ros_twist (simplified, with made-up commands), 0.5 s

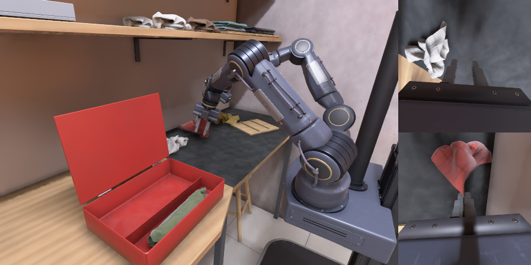R 638 -158 142, 46 0 -89, 89 0 46, 2. L 575 43 90, 25 9 -97, -91 -33 -26, 30. Base. Camera 57 845 471, 51 -77 -38, -83 -56 2

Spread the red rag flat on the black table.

right_twist: {linear: {x: -0.057, y: -0.032, z: 0.074}, angular: {x: 0.00, y: 0.22, z: 0.00}}
right_gripper: {position: 0.002}
left_twist: {linear: {x: 0.000, y: 0.000, z: 0.000}, angular: {x: 0.00, y: 0.00, z: 0.00}}
left_gripper: {position: 0.030}
cmd_vel: {linear: {x: 0.000, y: 0.000}, angular: {z: 0.000}}
